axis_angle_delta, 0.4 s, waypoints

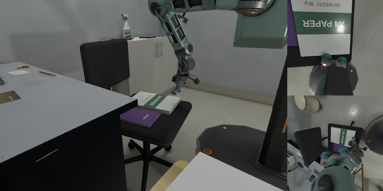R 457 16 950, 36 24 -90, -75 -50 -43, 40. L 411 119 553, 35 -7 -94, -4 -100 6, 40. Camera -80 968 926, 62 -69 -37, -76 -65 -3

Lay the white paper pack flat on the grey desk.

right position: 0.0 0.0 0.0
left position: 10.4 6.5 0.6; rotation: 0.55 0.19 -0.82 7.7
